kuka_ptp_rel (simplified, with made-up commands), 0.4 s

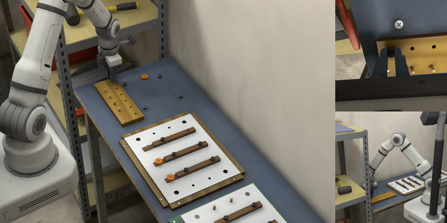R joints -32 36 111 0 33 37, 483 264 41, 0 0 -100, -8 -100 0, 12. Torso joints 544. Base. Camera -238 -1203 1344, 41 62 -67, 84 -55 0

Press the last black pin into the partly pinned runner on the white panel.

PTP_REL {A1 1.46, A2 -4.24, A3 0.37, A4 0.03, A5 3.85, A6 -1.49}
GRIP(0.0)
